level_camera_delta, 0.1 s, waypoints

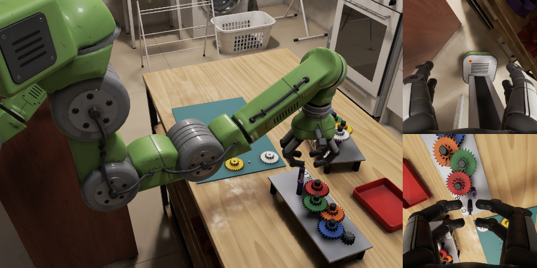R 231 621 688, 0 100 0, -100 0 1, 20, tips 18 -19 130, 18 17 129, -18 17 129, -18 -17 129. L -365 657 902, 0 100 0, 90 0 -44, 126, tips 18 74 147, 18 -74 147, -18 -74 147, -18 74 147. Base. Camera 762, -2 61 79, 100 4 0

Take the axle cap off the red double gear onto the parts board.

R521504481499512499502t500499500i500501501m500503501r500497501 L500500500 B500500500
